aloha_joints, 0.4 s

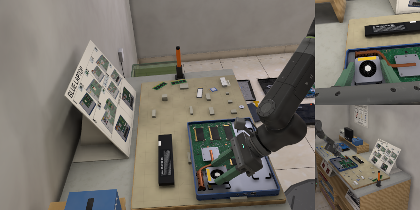R joints -64 47 82 104 -29 100, 416 522 63, 69 34 -65, 44 -90 0, 57. Torso joints 473. Base. Camera 226 1138 724, 42 -72 -55, -89 -44 -10
[-1.111, 0.820, 1.432, 1.821, -0.502, 1.748, 0.51, 0.473, 0.000, 0.000, 0.000]

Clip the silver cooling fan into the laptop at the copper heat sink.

[-1.118, 0.841, 1.430, 1.790, -0.502, 1.788, 0.42, 0.473, 0.000, 0.000, 0.000]
